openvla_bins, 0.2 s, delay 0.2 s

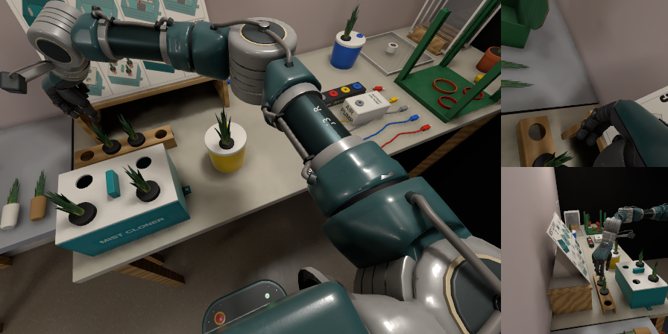R -402 -127 529, 0 54 84, -93 -31 20, 39, tips 15 20 124, 23 73 125, 6 74 125, -9 40 66, -22 39 59. Base. Head -22 57. Camera 557, 0 -54 -84

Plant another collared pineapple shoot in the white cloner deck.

127 142 150 128 128 128 75 128 129 128 128 126 128 128 126 128 128 128 128 128 128 128 128 128 128 128 128
